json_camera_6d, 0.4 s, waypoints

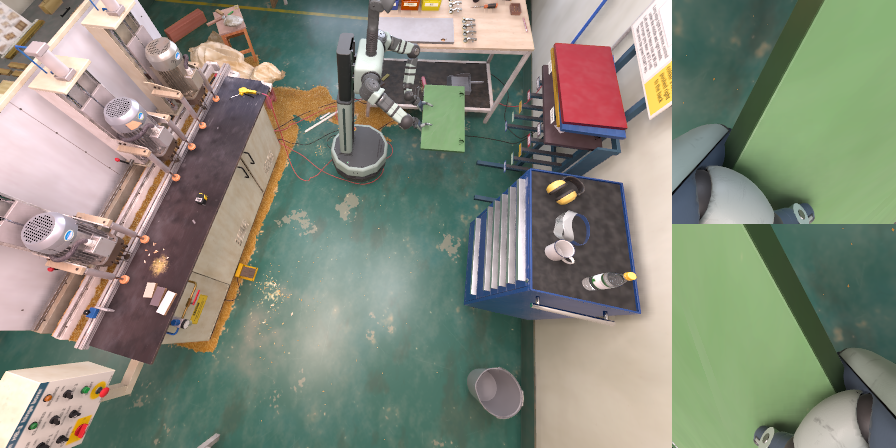R 699 -723 2007, 98 -9 -19, 21 38 90, 12, tips 13 29 102, 17 54 105, 4 54 104, -11 53 102. L 726 -888 2067, 93 24 -29, -20 -34 -92, 12, tips 12 -28 103, 18 -53 106, 3 -53 104, -11 -52 102. Base. Camera 2327, -6 -36 -93
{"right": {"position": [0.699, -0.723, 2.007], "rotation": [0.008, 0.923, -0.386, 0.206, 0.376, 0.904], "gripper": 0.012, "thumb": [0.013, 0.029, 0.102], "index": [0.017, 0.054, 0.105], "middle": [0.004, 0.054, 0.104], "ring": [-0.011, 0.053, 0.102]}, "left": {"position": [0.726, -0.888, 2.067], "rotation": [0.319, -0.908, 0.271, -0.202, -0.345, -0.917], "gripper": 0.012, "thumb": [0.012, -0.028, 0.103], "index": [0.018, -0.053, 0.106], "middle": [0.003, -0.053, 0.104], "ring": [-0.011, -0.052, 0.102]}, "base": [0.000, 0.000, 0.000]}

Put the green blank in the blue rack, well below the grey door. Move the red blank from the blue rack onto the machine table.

{"right": {"position": [0.699, -0.724, 2.004], "rotation": [0.004, 0.927, -0.376, 0.238, 0.364, 0.900], "gripper": 0.000, "thumb": [0.017, 0.051, 0.092], "index": [0.017, 0.026, 0.090], "middle": [0.004, 0.042, 0.099], "ring": [-0.010, 0.044, 0.098]}, "left": {"position": [0.727, -0.888, 2.064], "rotation": [0.322, -0.905, 0.276, -0.228, -0.357, -0.906], "gripper": 0.000, "thumb": [0.013, -0.055, 0.090], "index": [0.016, -0.022, 0.089], "middle": [0.004, -0.036, 0.095], "ring": [-0.010, -0.043, 0.098]}, "base": [0.026, -0.001, -0.004]}
